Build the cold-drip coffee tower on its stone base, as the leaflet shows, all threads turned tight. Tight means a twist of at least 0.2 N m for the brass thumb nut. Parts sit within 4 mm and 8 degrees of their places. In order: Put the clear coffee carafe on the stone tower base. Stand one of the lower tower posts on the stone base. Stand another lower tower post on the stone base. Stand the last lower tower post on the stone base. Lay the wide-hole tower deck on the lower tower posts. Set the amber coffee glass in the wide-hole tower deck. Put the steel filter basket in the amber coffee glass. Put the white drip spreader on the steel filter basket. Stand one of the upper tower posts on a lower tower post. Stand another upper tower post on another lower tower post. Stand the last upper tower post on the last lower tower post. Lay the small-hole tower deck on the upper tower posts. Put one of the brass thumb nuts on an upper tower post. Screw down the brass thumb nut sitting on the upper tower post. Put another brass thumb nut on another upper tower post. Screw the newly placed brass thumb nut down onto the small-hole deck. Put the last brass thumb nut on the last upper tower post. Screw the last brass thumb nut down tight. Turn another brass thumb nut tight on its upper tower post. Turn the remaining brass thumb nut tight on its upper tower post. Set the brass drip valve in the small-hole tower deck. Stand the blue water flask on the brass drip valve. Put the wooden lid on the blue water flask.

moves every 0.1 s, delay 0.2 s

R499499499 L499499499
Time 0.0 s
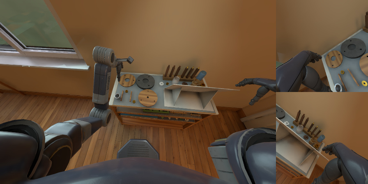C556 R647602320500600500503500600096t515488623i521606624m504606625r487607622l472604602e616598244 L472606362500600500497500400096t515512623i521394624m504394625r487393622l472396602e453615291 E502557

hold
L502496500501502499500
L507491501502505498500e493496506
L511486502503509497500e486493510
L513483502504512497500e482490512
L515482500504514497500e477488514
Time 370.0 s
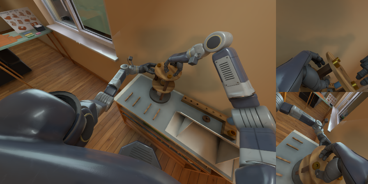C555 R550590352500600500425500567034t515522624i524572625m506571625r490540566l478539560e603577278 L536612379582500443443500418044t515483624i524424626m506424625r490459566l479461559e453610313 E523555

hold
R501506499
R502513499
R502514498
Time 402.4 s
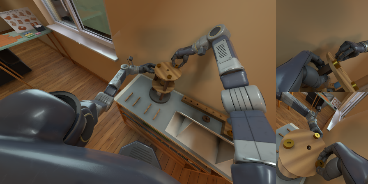C555 R567597377500600500417500557017t515530624i524562626m507563625r490543556l478542551e589565290 L536612379582500443443500418015t515469624i523439625m506439625r490457556l478458551e454611313 E523555

R501505498499518500500e512513490
R501505498500519500500e513511490
R501505498499519500500
R501505498499519500500t507529488m499486493
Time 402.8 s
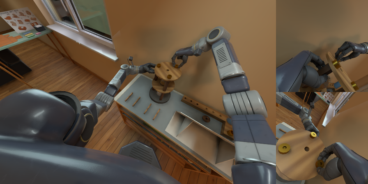C555 R567597377500600501431499573017t513531624i524561625m507564625r490543556l478542551e595570286 L536612379582500443443500418015t515469624i523439625m506439625r490457556l478458551e454610314 E523555

R500505498499519499500
R501505497499519499500
R501505498500519500500t507531487i497484494m499485494
R500505498500519500500t507532486i497483493m499485493
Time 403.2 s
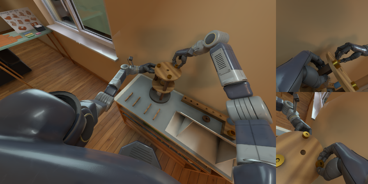C555 R567597377500600500455500589016t514531624i524561625m506563625r490543556l478542551e598573283 L536612379582500443443500418015t515469624i523439625m506439625r490457556l478458551e454610314 E523555

R500505498499519500500
R500505498499519500500i496483493
R500505498499519500500
R500505498499519500500e498498502
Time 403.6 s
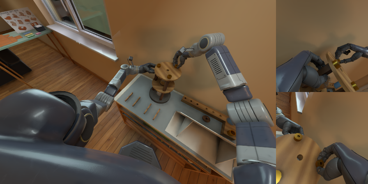C555 R567597377500600501481499598016t514531624i525561625m506563625r490543556l478542551e598574283 L536612379582500443443500418015t515469624i523439625m506439625r490457556l478458551e454610314 E523555

R500505498499519499500
R500505498499519499500
R500505498499519500500
R500505498499519500500
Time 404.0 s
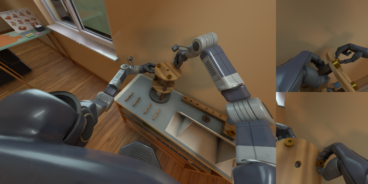C555 R567597377500600501513499599016t514531624i525561625m506563624r490543556l478542551e597573284 L536612379582500443443500418015t515469624i523439625m506439625r490457556l478458551e454610314 E523555

R500505498499519500500
R500505498499519500500
R500505498499519500500
R500505498499519500500t508532486i496482493m500484493e489494508
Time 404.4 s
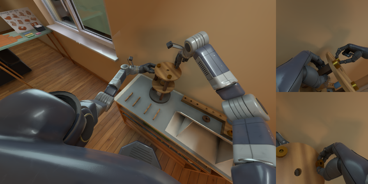C555 R567597377500600501537499593016t514531624i525561625m506563624r490543556l478542551e593572287 L536612379582500443443500418015t515469624i523439625m506439625r490457556l478458551e454610314 E523555

R500505498499519500500
R500505497499519500500
R500505497499519500500
R500505498499517500500
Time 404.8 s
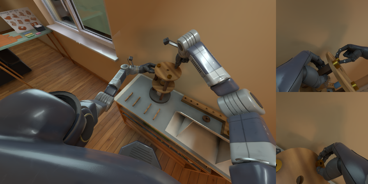C555 R567597377500600501562500579016t515531624i525561625m506563624r490543556l478542551e588569290 L536612379582500443443500418015t515469624i523439625m506439625r490457556l478458551e454610314 E523555

R500505498499511500500
hold
hold
R500505498499507500500
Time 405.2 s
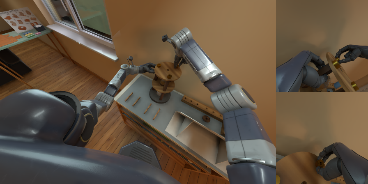C555 R567597376500600501576500565016t515531624i525562625m506563624r490543556l478542551e584567292 L536612379582500443443500418015t515469624i523439625m506439625r490457556l478458551e454610314 E523555

R499505498499514500500
R499505498499517500500
R499505498499517500500
R500505498500516500500 Li498513495m499508497
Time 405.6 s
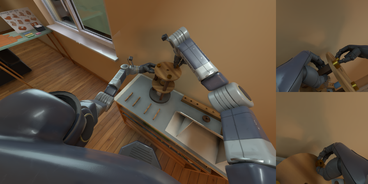C555 R567597376500600500586500551016t515531624i525561625m506563624r490543556l478542551e579566294 L536612379582500443443500418015t515469624i523439625m506439625r490457556l478458551e454610314 E523555

R500505498500515500500
R500505498499510500500
hold
hold
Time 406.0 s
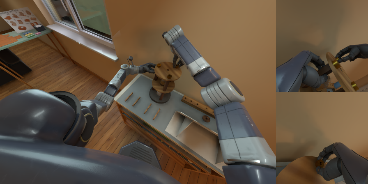C555 R567597377500600501594499534016t515531624i525562625m506563624r490543556l478542551e572563297 L536612379582500443443500418015t515468624i523439625m506439625r490457556l478458551e454610314 E523555

hold
R500505498499507500500i495481493m499485494
R500505498499513500500
R499505498500514501500
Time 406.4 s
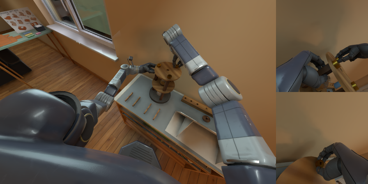C555 R567597377500600500595499531016t515531624i525561625m506563624r490543556l478542551e570562297 L536612380582500443443500418015t515468624i523439625m506439625r490457556l478458551e454610314 E523555

R500505498500514501500
R500505497499509500500
Rt503532486m501487494
hold
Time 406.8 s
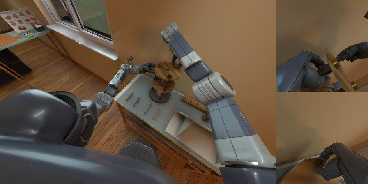C555 R567597377500600501599500512016t518531624i522563626m505562625r490543556l478542551e562558299 L536612380582500443443500418015t515468624i523439625m506439625r490457556l478458551e454610314 E523555

hold
R500501498500498501500t501517495i499490497m500493497
R500498497500496501500t500501500i500500501m499500500
R500497497499496500500t500499500i500501500m499501500
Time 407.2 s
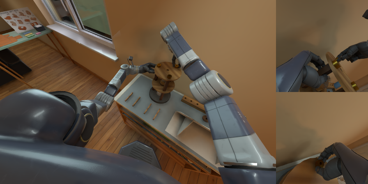C555 R566597377500600500599500512017t518530624i522563626m506563625r490543556l478542551e563558299 L536612379582500443443500418015t515468624i523439625m506439625r490457556l478458551e454610314 E523555

R500497498500495500500t500498500i500502500m499502500
R500497498500493500500t500497499i499503499m500503499
R501499497500490500500t499493500i500508499m500508500r500499502l500499501
R501499498500486500500t498493500m501507500r500497503l500499503e520504495
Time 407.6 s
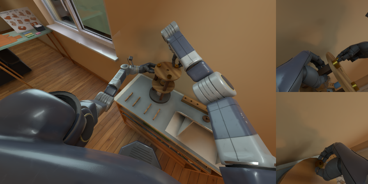C555 R566596376500600500598500520023t518527624i522566626m505565625r490543556l478542551e567560298 L536612379582500443443500418015t515468624i523439625m506439625r490457556l478458551e454610313 E523555

R501500498500484500500t498496501i501504500r500499505l500499503
R501500497500483500500t498499500i501501500r500499503l501498506
R501499498500482500500r500500502l500500503
R501499498500482500500r500501504l500501503
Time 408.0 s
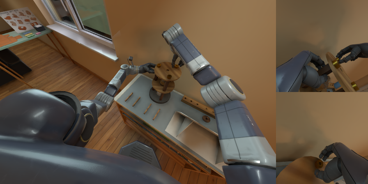C555 R566596376501600500590500543035t516521625i523572626m506572625r490541560l478540555e576563295 L536612379582500443443500418015t515468624i523439625m506439625r490457556l478458551e454610313 E523555

R500500498500482501500i501500500m501500501r500500504l500500502
R501499499500482501500l500500502
R501499499500483500500
R501499498501483500500r500499501l501500501
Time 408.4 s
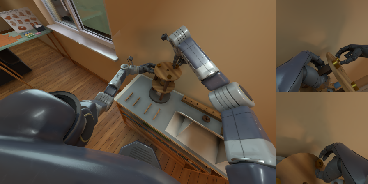C555 R567596376500600499573500569035t515522624i524572626m506572626r490541564l478540559e584567292 L536612379582500443443500418015t515468624i523439625m506439625r490457556l478458551e454610313 E523555

R500500498501482500500r500499502l501499501
R500500498500482500500
R501499499500482500500r500500501
R501499499500482501500e512502493
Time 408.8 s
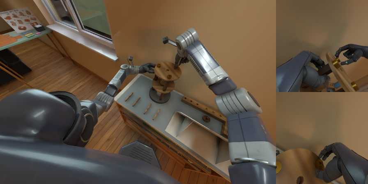C555 R566596376501600500554500584035t515522624i524572626m507572626r490540566l479539560e590570289 L536612379582500443443500418015t515468624i523439625m506439625r490457556l478458551e454610313 E523555

R500500499500483501500
R500499499500483500500
R500499498500482500500
R500499498500482500500
